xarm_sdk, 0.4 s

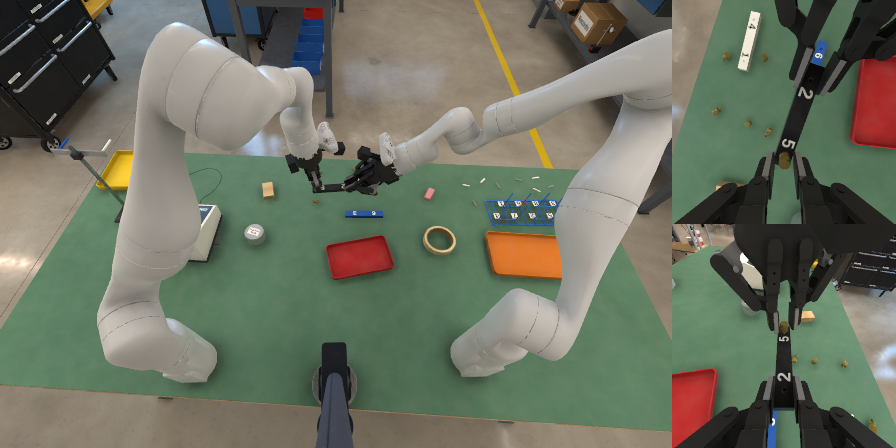R 495 -59 145, 8 76 -65, 99 -2 11, 19. L 496 45 153, 10 -12 -99, -96 -28 -6, 21. Camera -89 -1 814, 55 -1 -83, -2 -100 0
right.set_servo_cartesian([495.0, -58.7, 145.0, 170.6, -49.2, 96.1])
right.set_gripper_position(191)
left.set_servo_cartesian([496.3, 45.5, 153.3, -176.3, -8.6, -74.0])
left.set_gripper_position(206)

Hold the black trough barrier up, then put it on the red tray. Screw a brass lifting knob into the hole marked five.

right.set_servo_cartesian([495.1, -58.8, 145.2, 170.6, -49.2, 96.1])
right.set_gripper_position(0)
left.set_servo_cartesian([496.6, 45.2, 153.0, -182.2, -8.9, -38.0])
